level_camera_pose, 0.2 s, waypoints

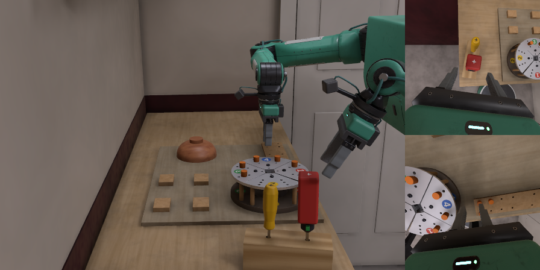R 192 509 1432, -2 100 -1, 0 1 100, 31. L 250 383 925, -48 87 9, 19 0 98, 70. Base. Camera 635, -1 32 95, 100 2 0
R548627608498600499500501600031 L563596481452587509519500598070 B500500500

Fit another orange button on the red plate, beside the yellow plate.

R553635620499600500500500600031
